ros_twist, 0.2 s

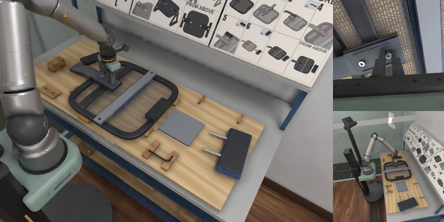R 479 71 824, 0 0 -100, -24 -97 0, 12. Base. Camera -154 -607 1628, 58 34 -74, 55 -83 5

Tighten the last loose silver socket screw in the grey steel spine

twist: {linear: {x: 0.000, y: 0.000, z: 0.000}, angular: {x: 0.03, y: 0.00, z: 0.02}}
gripper: {position: 0.000}
cmd_vel: {linear: {x: 0.000, y: 0.000}, angular: {z: 0.00}}
